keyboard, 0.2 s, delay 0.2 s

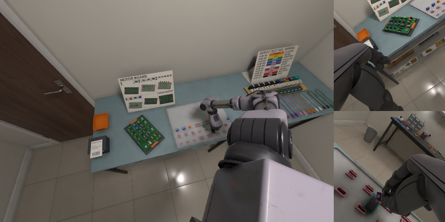R 362 858 353, 7 99 -12, 41 -14 -90, 1, tips 14 37 124, 21 57 126, 5 48 124, -12 43 56, -28 40 51. L -289 567 -237, 18 97 -17, 14 -20 -97, 96, tips 15 12 123, 26 -105 124, 5 -106 125, -16 -106 122, -40 -102 103. Base. Head -64 60. Camera 936, 0 87 50, 100 0 0

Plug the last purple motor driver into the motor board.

R> x1 B 45 42 -3.1
